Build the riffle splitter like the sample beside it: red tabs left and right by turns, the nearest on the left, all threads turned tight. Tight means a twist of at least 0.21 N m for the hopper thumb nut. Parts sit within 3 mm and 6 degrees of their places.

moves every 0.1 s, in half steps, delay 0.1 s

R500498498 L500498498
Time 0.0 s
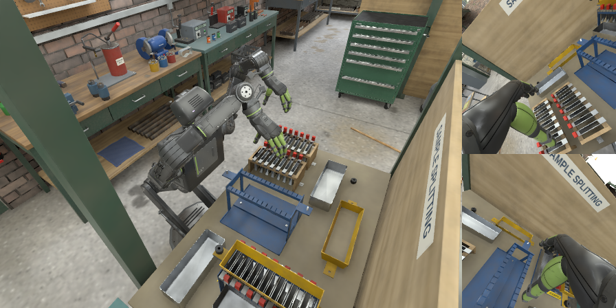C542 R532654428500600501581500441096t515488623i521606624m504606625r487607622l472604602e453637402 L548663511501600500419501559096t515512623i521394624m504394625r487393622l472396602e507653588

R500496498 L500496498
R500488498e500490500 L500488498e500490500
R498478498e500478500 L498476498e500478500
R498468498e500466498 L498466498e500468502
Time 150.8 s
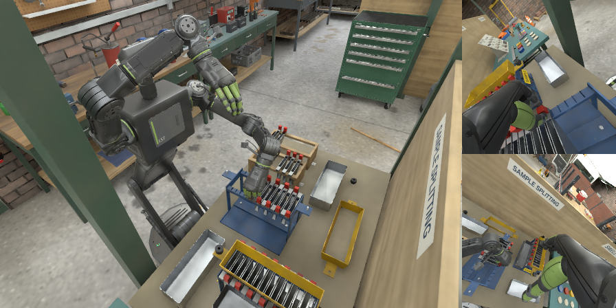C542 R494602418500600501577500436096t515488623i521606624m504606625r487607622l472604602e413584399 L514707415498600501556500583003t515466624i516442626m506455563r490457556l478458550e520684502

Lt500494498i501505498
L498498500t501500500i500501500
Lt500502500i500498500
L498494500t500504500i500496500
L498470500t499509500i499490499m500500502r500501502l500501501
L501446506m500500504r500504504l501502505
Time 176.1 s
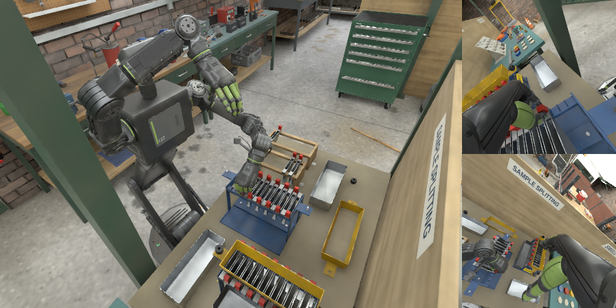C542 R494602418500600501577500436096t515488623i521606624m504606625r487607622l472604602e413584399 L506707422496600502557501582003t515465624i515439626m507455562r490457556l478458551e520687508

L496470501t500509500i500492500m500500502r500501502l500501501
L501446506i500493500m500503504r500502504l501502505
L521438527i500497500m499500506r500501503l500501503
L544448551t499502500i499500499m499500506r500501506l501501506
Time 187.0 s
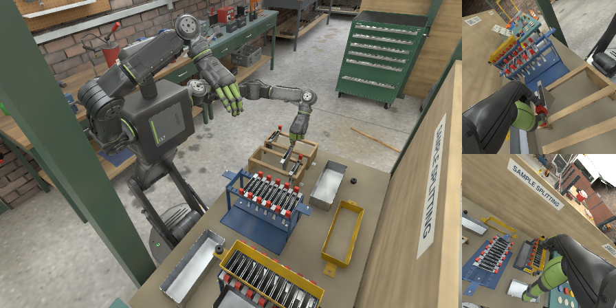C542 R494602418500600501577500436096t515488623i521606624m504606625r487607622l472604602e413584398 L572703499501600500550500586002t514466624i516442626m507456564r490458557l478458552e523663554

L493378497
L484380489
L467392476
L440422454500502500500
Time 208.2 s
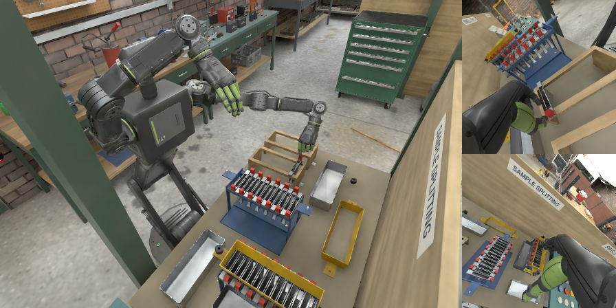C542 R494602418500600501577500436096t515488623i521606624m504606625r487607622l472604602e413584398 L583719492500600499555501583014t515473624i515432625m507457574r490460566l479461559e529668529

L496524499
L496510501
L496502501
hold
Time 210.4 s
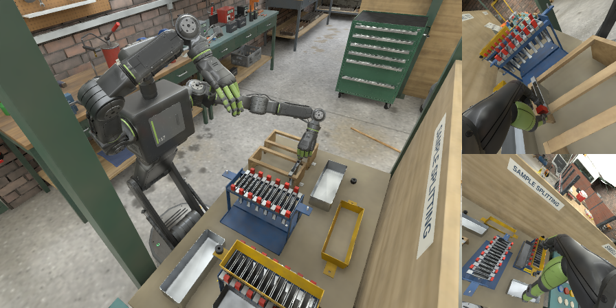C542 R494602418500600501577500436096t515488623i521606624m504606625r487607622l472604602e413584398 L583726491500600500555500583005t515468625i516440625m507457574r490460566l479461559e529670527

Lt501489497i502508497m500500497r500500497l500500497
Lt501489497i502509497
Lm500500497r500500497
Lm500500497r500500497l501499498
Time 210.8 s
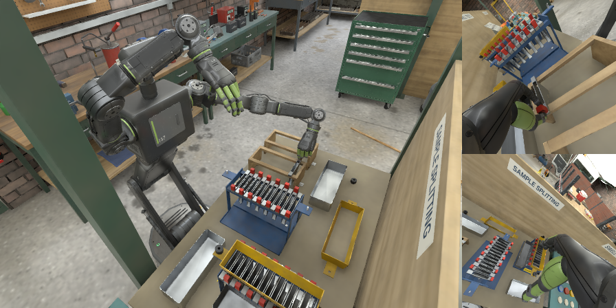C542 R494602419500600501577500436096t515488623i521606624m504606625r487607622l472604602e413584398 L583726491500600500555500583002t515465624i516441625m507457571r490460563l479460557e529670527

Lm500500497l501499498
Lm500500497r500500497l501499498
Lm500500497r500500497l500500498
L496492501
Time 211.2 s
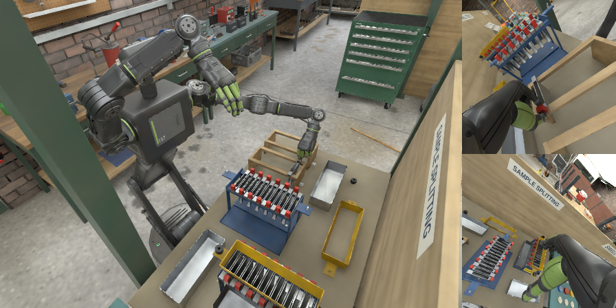C542 R494602419500600501577500436096t515488623i521606624m504606625r487607622l472604602e413584398 L583726491500600500555500583002t515465624i516441625m507457568r490460560l479459555e529670527

L496470501m500500497r500499497l500500498
L494442501
L494414501
L494392499i501509497m500499498r499499499l500499499e509462517
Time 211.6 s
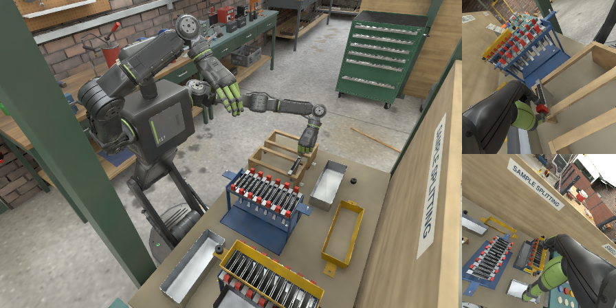C542 R494602418500600501577500436096t515488623i521606624m504606625r487607622l472604602e413584398 L583718492501600500555500583001t515465624i516440625m507457565r490459557l479459552e529669530

L496380499e510450508
L496376501e512444498
L496374499i501510497m500499499r500498499l500499499
L491376498
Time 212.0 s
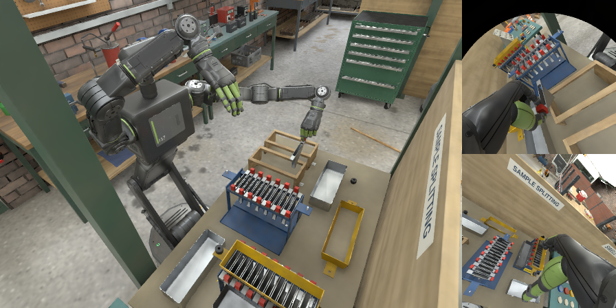C542 R494602419500600501577500436096t515488623i521606624m504606625r487607622l472604602e413584398 L583692492501600500555500583002t515465624i516440625m507456563r490459557l478458552e530659533

L478382490
L460392483e500460512
L436426473e496480542
L416460463e489498559
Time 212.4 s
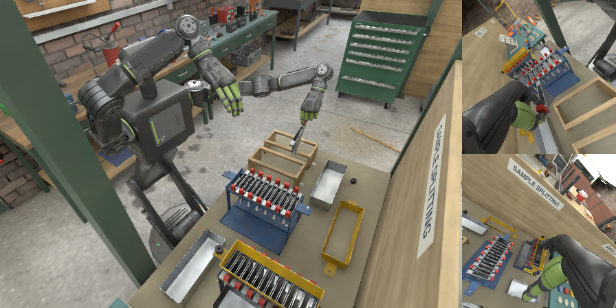C542 R494602418500600501577500436096t515488623i521606624m504606625r487607622l472604602e413584398 L578668489501600500555500583002t515465624i516440625m507455562r490457556l478458551e531649533

L400484456
L391490451
L388494446
L386494444
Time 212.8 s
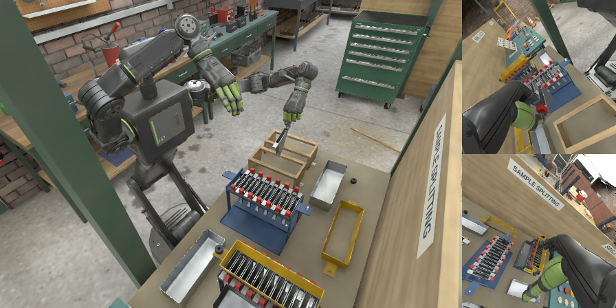C542 R494602419500600501577500436096t515488623i521606624m504606625r487607622l472604602e413584399 L556665479501600500555499583002t515465624i516440625m507455562r490457556l478458551e529651545

L386494446e496506511
L384494447e499500504
L384494447e504504487
L386494446t502493498e509512470
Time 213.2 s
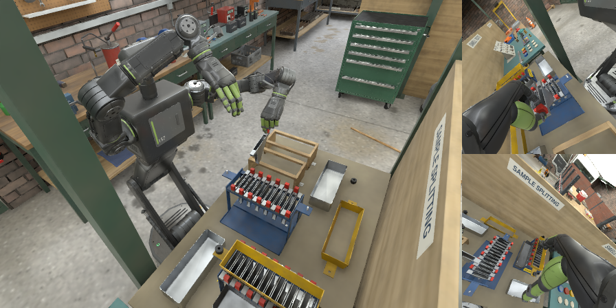C542 R494602418500600501577500436096t515488623i521606624m504606625r487607622l472604602e413584399 L531664468501600501555499583002t515465624i516440625m507455562r490457556l478458551e528652548

L395498449
L410506456
L438516471
L469530488
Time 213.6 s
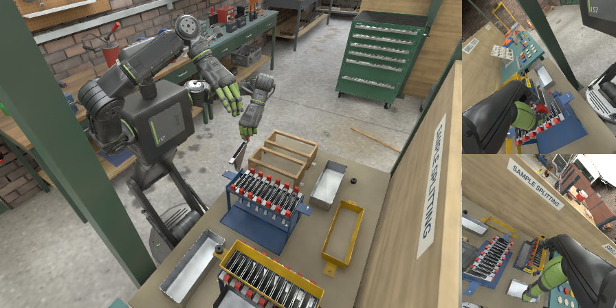C542 R494602418500600501577500436096t515488623i521606624m504606625r487607622l472604602e413584399 L511665457501600500555499583002t516465624i516440625m507455562r490457556l478458551e530654541

L491530498
L498518502
L498506500
hold
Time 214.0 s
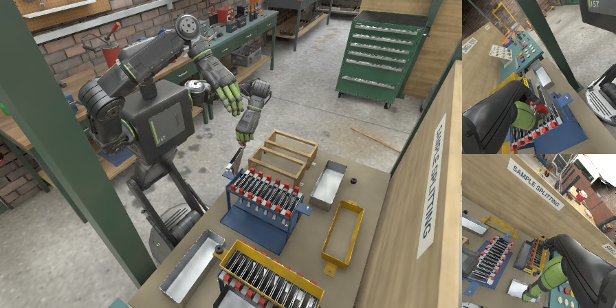C542 R494602419500600501577500436096t515488623i521606624m504606625r487607622l472604602e413584399 L509671457501600500555500583002t516465624i516440625m507455562r490457556l478458551e529656541

hold
hold
hold
hold
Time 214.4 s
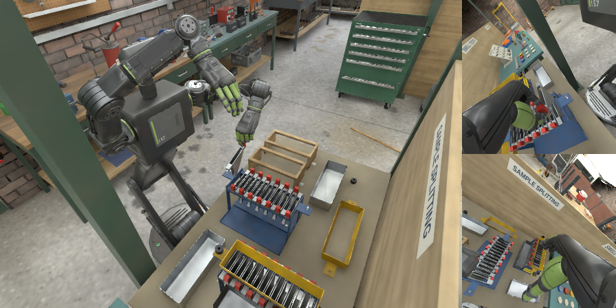C542 R494602418500600501577500436096t515488623i521606624m504606625r487607622l472604602e413584399 L509671457501600500555500583002t516465624i516440625m507455562r490457556l478458551e529657541

hold
L498498500
hold
L498498500
hold
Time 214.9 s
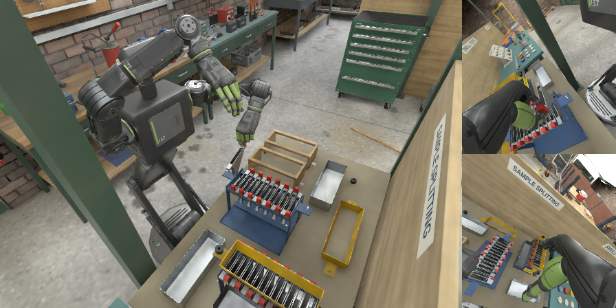C542 R494602419500600501577500436096t515488623i521606624m504606625r487607622l472604602e413584399 L509671457501600500555500583002t516465624i516440625m507455562r490457556l478458551e529657541

hold
hold
hold
hold
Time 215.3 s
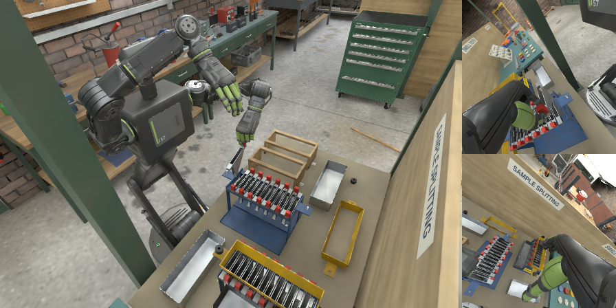C542 R494602419500600501577500436096t515488623i521606624m504606625r487607622l472604602e413584399 L509671457500600500555500583002t516465624i516440625m507455562r490457556l478458551e529657541

L500518500500504500500
L502542500498506498500
L500562500
L498574500
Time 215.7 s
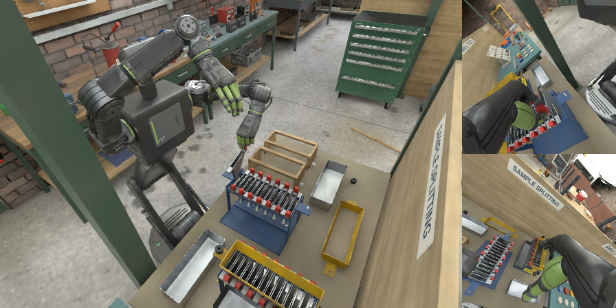C542 R494602418500600501577500436096t515488623i521606624m504606625r487607622l472604602e413584399 L510677457501600499557500582002t516465624i516440625m507455562r490457556l478458551e528659543

L496574501500500500500
L496562499
L496544499
L496530499
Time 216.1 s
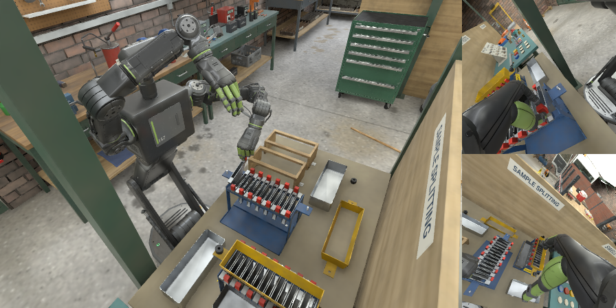C542 R494602419500600501577500436096t515488623i521606624m504606625r487607622l472604602e413584399 L510693457501600499558500582002t516465624i516440625m507455562r490457556l478458551e526665546

L498518500
L498508500
hold
hold
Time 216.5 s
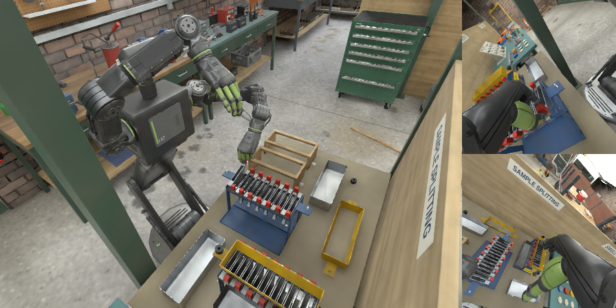C542 R494602418500600501577500436096t515488623i521606624m504606625r487607622l472604602e413584399 L510697457501600499558500582002t516465624i516440625m507455562r490457556l478458551e525666548

hold
hold
hold
hold
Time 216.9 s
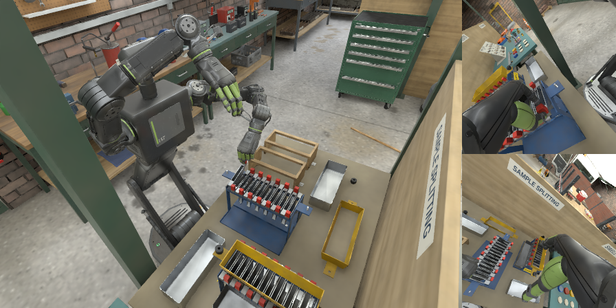C542 R494602418500600501577500436096t515488623i521606624m504606625r487607622l472604602e413584399 L510697457501600499558500582002t516465624i516440625m507455562r490457556l478458551e525666548

L496506499e500496500
L496516499500500502500t500493498i501511496
L498518498
L498516500
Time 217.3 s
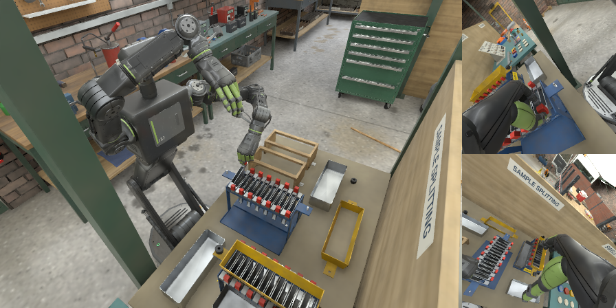C542 R494602419500600501577500436096t515488623i521606624m504606625r487607622l472604602e413584399 L510699457500600499558501582003t516465624i516440625m507455562r490457556l478458551e525666548

L496520501
L496526501
L498522498
L498516500
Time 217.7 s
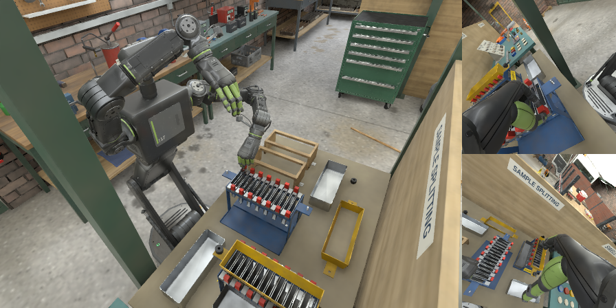C542 R494602419500600501577500436096t515488623i521606624m504606625r487607622l472604602e413584399 L510704457500600499557501582003t516466624i516442625m507455562r490457556l478458551e524668548

L496512501
L498508500
hold
hold
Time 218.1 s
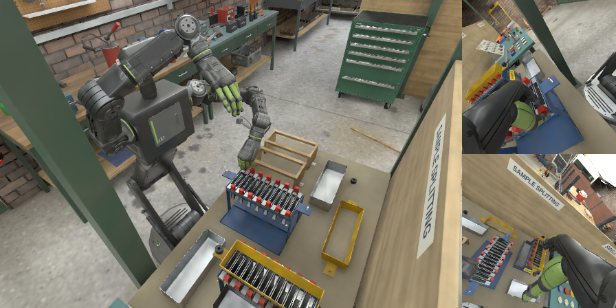C542 R494602419500600501577500436096t515488623i521606624m504606625r487607622l472604602e413584399 L510707457500600499558501582003t516466624i516442624m507455562r490457556l478458551e524669549

hold
L498502500502500500500t500493498i501506498
Lt500498499i500502499
Lt500501500i500499500
Lt500503500i500497500
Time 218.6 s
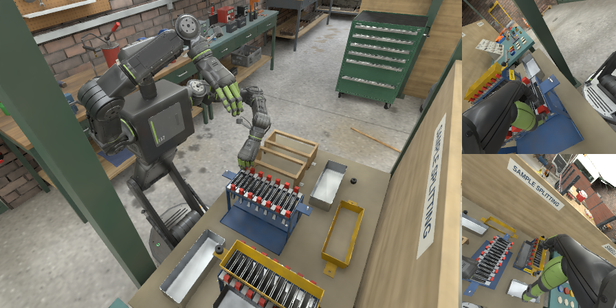C542 R494602418500600501577500436096t515488623i521606624m504606625r487607622l472604602e413584399 L510707457500600499557500582004t516466624i516441624m507455562r490457556l478458551e524669549

Lt500505500i500495500
Lt500507500i500493500m500501505r500502504l501502503
Li499494501m500501504r500501504l501503504
Li499497501m500502508r500502507l500502504
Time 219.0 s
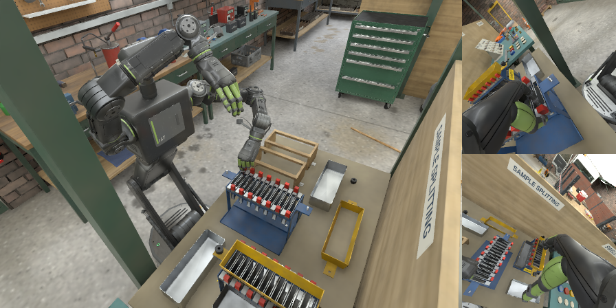C542 R494602419500600501577500436096t515488623i521606624m504606625r487607622l472604602e413584399 L510707457500600500557500582012t515472624i516435625m507456565r490458558l478459552e524669549

Lt500501500m499501507l501502503
Lr500500504l501502503
Lm499499503r500500502l501501503
Lm500499502r500500502
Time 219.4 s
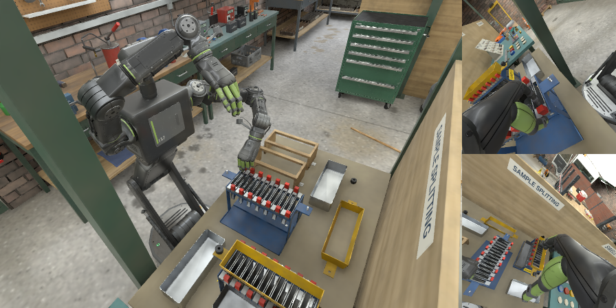C542 R494602418500600501577500436096t515488623i521606624m504606625r487607622l472604602e413584399 L510707457500600500557500582014t515474624i515433626m506457572r490459564l479462557e524669549

Lr500500502
L496494499r500500502l500500501
L496474499m500500501
L498450498l500499501
L509430492500492500500
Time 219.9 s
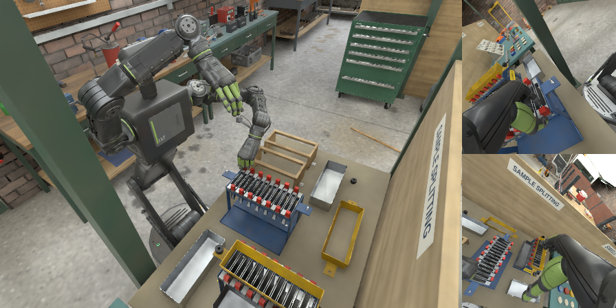C542 R494602419500600501577500436096t515488623i521606624m504606625r487607622l472604602e413584399 L510704457500600500557500582015t515474624i515433625m506456574r490459566l479462559e524669548

L519420482500482500500
L529428472500474500500
L534444467500470500500
L529460472500474500500
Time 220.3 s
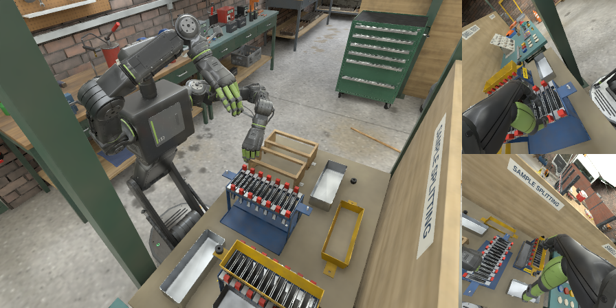C542 R494602419500600501577500436096t515488623i521606624m504606625r487607622l472604602e413584399 L515688452500600499545501590015t515474624i515433625m506457574r490459566l479461559e527664544

L521472482500480498500
L510482490500488498500
L503490495500494500500
hold
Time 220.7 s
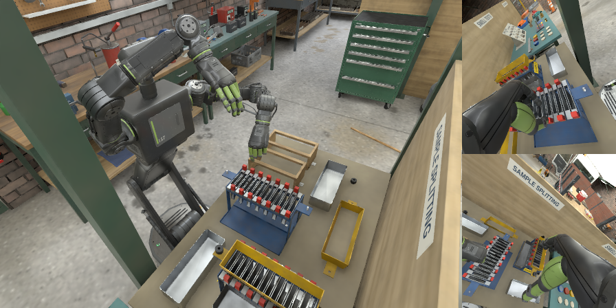C542 R494602418500600501577500436096t515488623i521606624m504606625r487607622l472604602e413584399 L520683449500600499533501595015t515474624i515433625m506457574r490459566l479461559e528662541

L498498498
L498498498
hold
hold
B501505495
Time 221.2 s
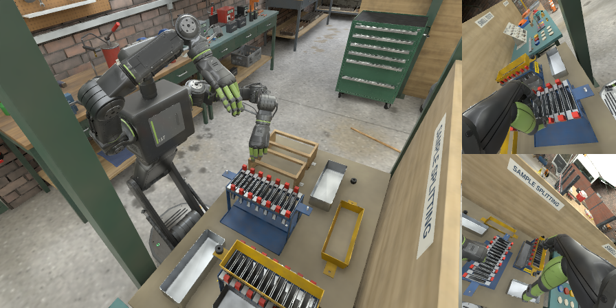C542 R494602419500600501577500436096t515488623i521606624m504606625r487607622l472604602e413584399 L520683448500600499532501595015t515474624i515433625m506457574r490459566l479461559e528662540

B503515485
B505525475
B507534466
B509542459
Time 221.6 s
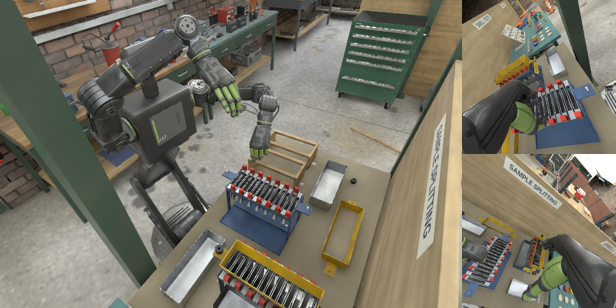C542 R494602418501600501574500433096t515488623i521606624m504606625r487607622l472604602e414584402 L522683447500600500536500593015t515474624i515433625m506457574r490459566l479461559e535662539

B511548453
B513552449
B513553446
B513552447
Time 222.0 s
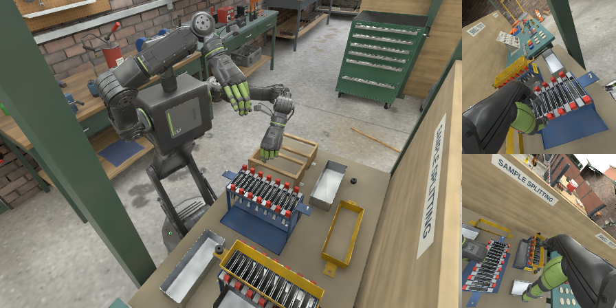C542 R503602420500600500564500423096t515488623i521606624m504606625r487607622l472604602e420584415 L534683445500600499549501587015t515474624i515433625m506457574r490459566l479461559e559662533

B512550450
B511546454
B509540459
B507532467
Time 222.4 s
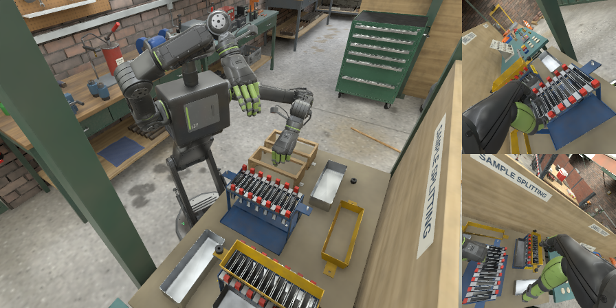C542 R511602419500600500551500414096t515488623i521606624m504606625r487607622l472604602e427584427 L545683439499600499562501579015t515474624i515433625m506457574r490459566l479461559e583662522

B505523477
B503514487
hold
hold
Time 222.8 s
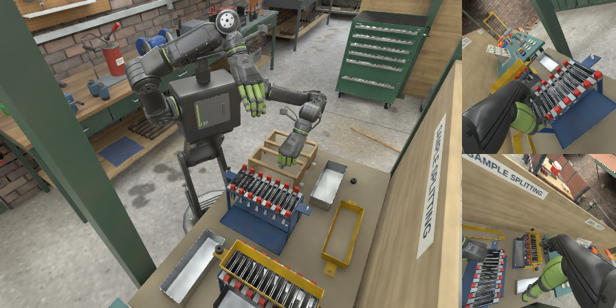C542 R514602419500600500544500410096t515488623i521606624m504606625r487607622l472604602e431584433 L550683435499600499568501574015t515474624i515433625m506457574r490459566l479461559e594662516

hold
hold
hold
R502498502
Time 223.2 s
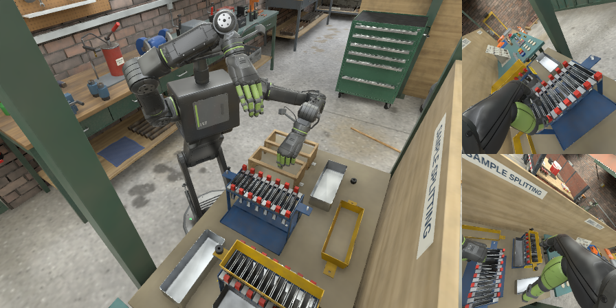C542 R513602418501600501544500410096t515488623i521606624m504606625r487607622l472604602e431584433 L549683435500600499568501574015t515474624i515433625m506457574r490459566l479461559e594662516

R498498500 L498498500t500502501i500496501m500500503
Lt499512502i500484502m499498517r500503508l500500502
Lt499526501i501475501m498479540r499494534l501503519
Lt500533498i504470498m497455546r496463553l498483544
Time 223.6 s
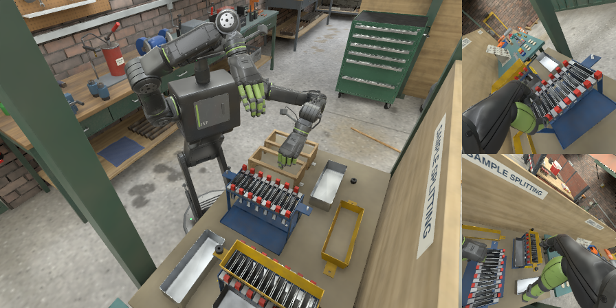C542 R514602419500600500544500410096t515488623i521606624m504606625r487607622l472604602e432584433 L550683435499600499568501574020t515477625i515428627m506457579r490460568l479461560e594662516

R496498503 Lt501527497i503476497m499445534r498437545l493448544
L498498502i505486497m500457513r499440522l490436524
Li503494499m500476501r499469503l495455503
Lm500490499r500487498l500480495
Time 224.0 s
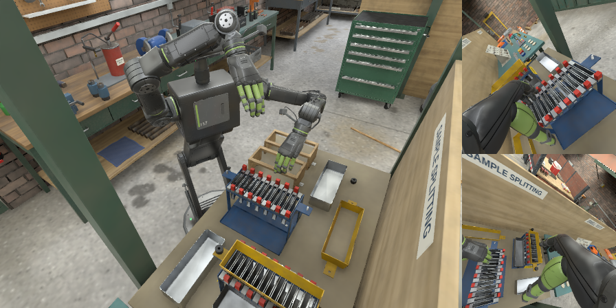C542 R513602419500600500544500410096t515488623i521606624m504606625r487607622l472604602e432584433 L549683435500600499568501574096t515511623i519396624m504404627r488407623l473418609e594662516

Lr500495499l502494497
Lt500497501i500505501m500503500r500502499l501501501
L508506509502490500500t500489501i500515501m500511500r500512500l500511504
L523516516504478499500i500515501m500511500
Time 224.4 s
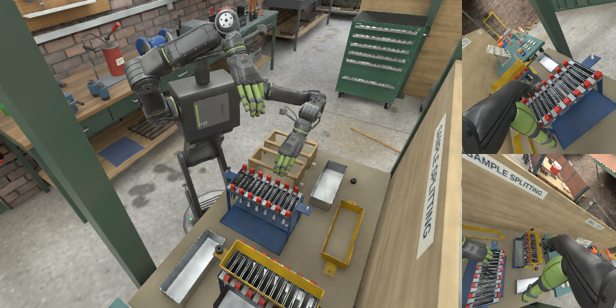C542 R514602419500600500544500410096t515488623i521606624m504606625r487607622l472604602e432584433 L549683435500600499568501574096t515512623i521395624m504395626r488395622l473401605e594662516

L539526525504466501500t499487500i500512500m500511500r500512500l500507503
L551534535506456501500t499489500i500512500m500512500r500512500l500513501
L560540537508450500500t500487500i500512500m500512500r500512500l500514501
L562542539508448500500t500487500i500512500m500512500r500512500l500511500
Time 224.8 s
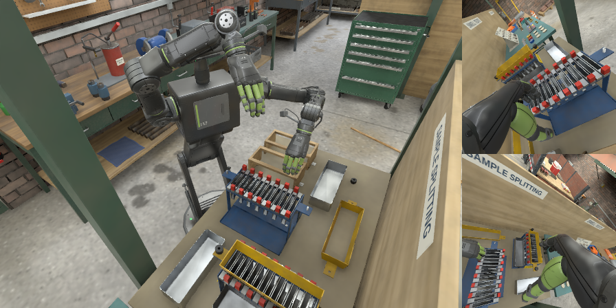C542 R514602419500600500544500410096t515488623i521606624m504606625r487607622l472604602e432584433 L558689441499600503548498588071t515497624i521413625m504409626r488411622l473412609e595661528

L564542539508446500500t500489500i500510500m500512500r500512500l500502499
L564542539508446500500t500490500i500505500m500510500r500505500l500502500
L565544541508446500500t500497500i500504500m500506500r500505500l500502500
L565544541508446500500t500497500m500503500r500502500
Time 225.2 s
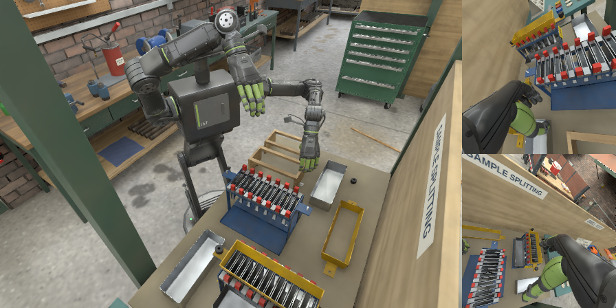C542 R514602419500600500544500410096t515488623i521606624m504606625r487607622l472604602e432584433 L573699449495600508509492599043t515483624i521426625m504424626r488425622l473423609e595658543

L565542541508446500500
L565542541508446500500t500494499i500504499m500503499
L565542541508446500500t500498500i501500500m500501500
L565544541508446500500i500499500
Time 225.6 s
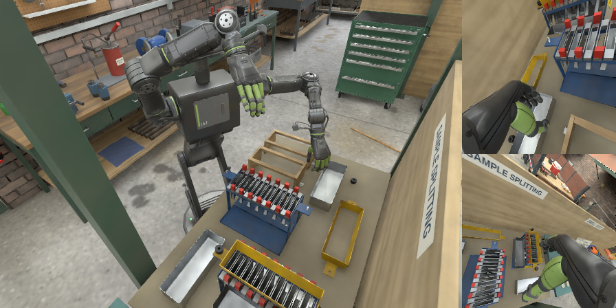C542 R514602419500600500544500410096t515488623i521606624m504606625r487607622l472604602e432584433 L587709458489599511468486594036t515480624i521429625m504428625r488427622l472425609e593654552

L565544541508446500500m500499500
L564544539508446500500i500499500
L549552531506458501500
L528564521504474501500
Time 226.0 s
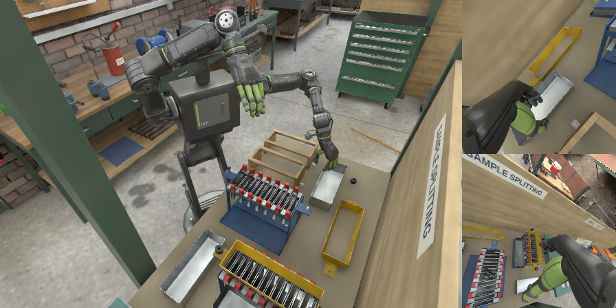C542 R514602419500600500544500410096t515488623i521606624m504606625r487607622l472604602e432584433 L602719467483598511433480572036t515479624i521428625m504428625r488427622l472425609e592653555

L512560510504486499500
L503546504
L498528500500500498500
L496514501
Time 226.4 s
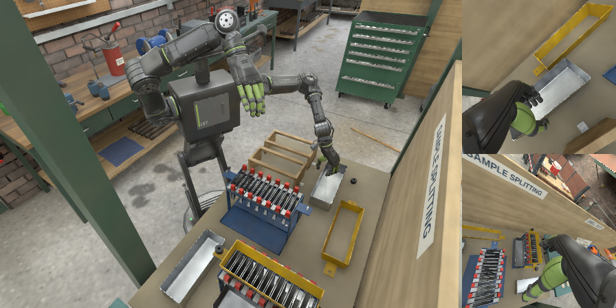C542 R514602419500600500544500410096t515488623i521606624m504606625r487607622l472604602e432584433 L606732470481597512425478562036t515479624i521428625m504428625r488427622l472425609e592657553

L496506501
hold
hold
hold
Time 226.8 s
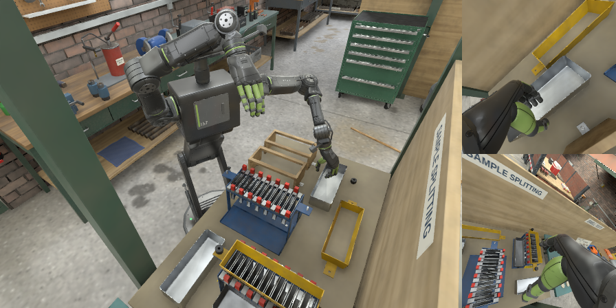C542 R514602419500600500544500410096t515488623i521606624m504606625r487607622l472604602e431584433 L606735470481598511425478562036t515479624i521428625m504428625r488427622l472425609e592658553

hold
hold
L496496499
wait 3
L494518503
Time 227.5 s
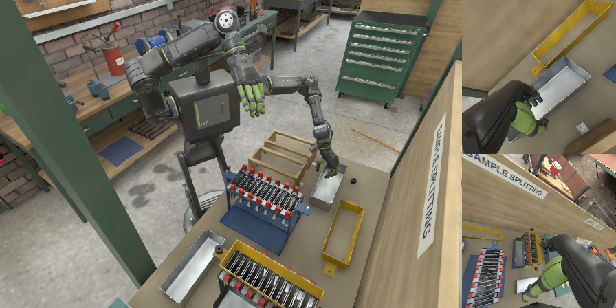C542 R514602419500600500544500410096t515488623i521606624m504606625r487607622l472604602e432584433 L606735469481598511425479562036t515479624i521428625m504428625r488427622l472425609e592658553

L493542503
L493556503
L496556503
L498546500e501514486
